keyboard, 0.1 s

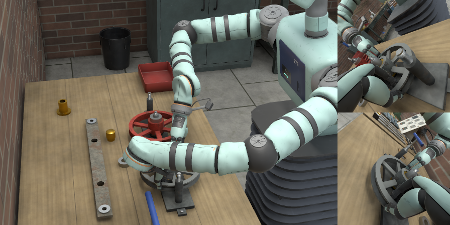R 35 927 1242, 0 100 0, -35 0 -94, 4, tips 13 32 104, 18 49 105, 4 49 105. L -22 927 1084, 0 100 0, -33 0 -94, 4, tips 14 -33 104, 18 -49 105, 6 -50 105. Base. Camera 970, 0 53 85, 100 0 0

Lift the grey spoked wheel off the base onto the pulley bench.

R> r4 s1 x4 L> a1 r4 x4
